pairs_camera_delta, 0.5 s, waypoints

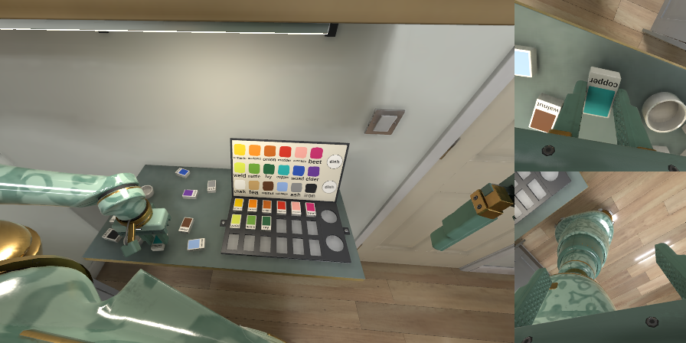R 274 97 211, 0 70 72, 91 29 -28, 110. L -278 190 540, 0 70 72, -100 4 -4, 29. Base. Head 24 46. Camera 565, 0 -69 -72

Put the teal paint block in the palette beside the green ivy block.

R: position x=+0 y=+0 z=+0 | L: position x=+97 y=-31 z=-7 rotation rx=+0.0 ry=+1.2 rz=+1.3 grip=-28 | base forward=+0 left=+0 turn_left=+0.0 | head pan=-0.1 tilt=+0.0
